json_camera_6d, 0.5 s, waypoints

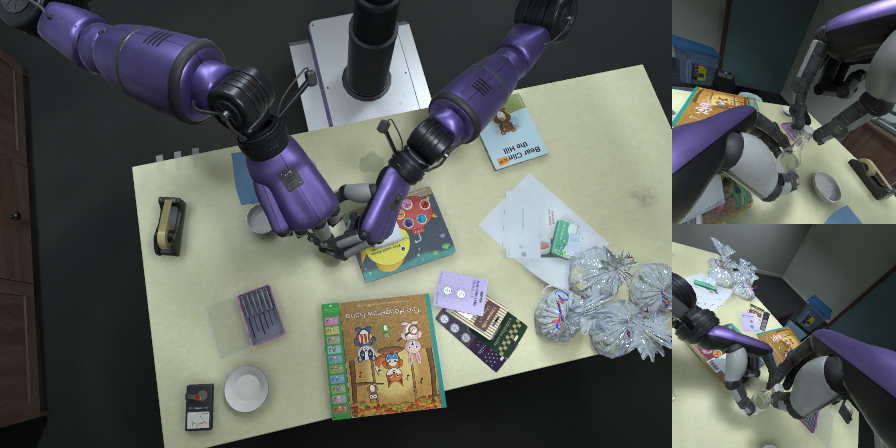R -48 -27 991, 1 24 97, 55 81 -21, 17, tips 27 57 218, 42 101 219, 11 101 219, -18 73 103, -38 72 94. L -42 1 1107, -85 17 50, -4 -97 25, 44, tips 27 -47 217, 42 -117 219, 11 -119 219, -18 -74 98, -39 -73 89. Camera 1157, 0 -25 -97
{"right": {"position": [-0.048, -0.027, 0.991], "rotation": [0.838, -0.532, 0.121, 0.545, 0.811, -0.211], "gripper": 0.017, "thumb": [0.027, 0.057, 0.218], "index": [0.042, 0.101, 0.219], "middle": [0.011, 0.101, 0.219], "ring": [-0.018, 0.073, 0.103], "little": [-0.038, 0.072, 0.094]}, "left": {"position": [-0.042, 0.001, 1.107], "rotation": [-0.529, -0.188, -0.828, -0.043, -0.968, 0.248], "gripper": 0.044, "thumb": [0.027, -0.047, 0.217], "index": [0.042, -0.117, 0.219], "middle": [0.011, -0.119, 0.219], "ring": [-0.018, -0.074, 0.098], "little": [-0.039, -0.073, 0.089]}}

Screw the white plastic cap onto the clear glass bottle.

{"right": {"position": [-0.048, -0.027, 0.992], "rotation": [0.980, 0.193, -0.048, -0.199, 0.950, -0.243], "gripper": 0.003, "thumb": [0.027, 0.063, 0.217], "index": [0.041, 0.099, 0.219], "middle": [0.011, 0.098, 0.218], "ring": [-0.018, 0.073, 0.103], "little": [-0.037, 0.071, 0.095]}, "left": {"position": [-0.042, 0.001, 1.109], "rotation": [-0.525, -0.184, -0.831, -0.043, -0.969, 0.242], "gripper": 0.030, "thumb": [0.029, -0.073, 0.210], "index": [0.040, -0.104, 0.216], "middle": [0.010, -0.106, 0.215], "ring": [-0.018, -0.075, 0.098], "little": [-0.038, -0.073, 0.089]}}
